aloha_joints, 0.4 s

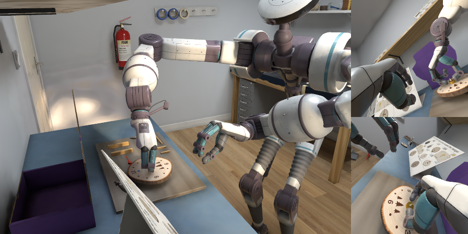R joints 130 45 -112 97 99 -37 -8, 796 -125 49, 1 -1 -100, 58 81 0, 13, tips 24 35 133, 26 81 136, 9 55 92. L joints -52 143 54 132 -20 -91 116, 701 37 126, 81 -10 -58, -57 8 -82, 31, tips 21 -32 153, 30 -83 155, 6 -84 154. Torso joints 385. Base. Camera 1281 524 551, -64 -67 -37, -72 70 -2
[-0.913, 2.492, 0.935, 2.312, -0.353, -1.596, 2.032, 0.26, 0.021, -0.032, 0.153, 0.030, -0.083, 0.155, 0.006, -0.084, 0.154, 2.276, 0.791, -1.961, 1.687, 1.727, -0.646, -0.136, 0.11, 0.024, 0.035, 0.133, 0.026, 0.081, 0.136, 0.009, 0.055, 0.092, 0.385, 0.000, 0.000, 0.000]

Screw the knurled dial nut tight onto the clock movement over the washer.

[-0.914, 2.492, 0.935, 2.312, -0.354, -1.597, 2.033, 0.26, 0.021, -0.032, 0.153, 0.030, -0.083, 0.154, 0.006, -0.084, 0.155, 2.105, 0.771, -1.721, 1.540, 1.990, -0.890, -0.733, 0.08, 0.024, 0.038, 0.133, 0.026, 0.078, 0.136, 0.009, 0.055, 0.093, 0.386, 0.000, 0.000, 0.000]
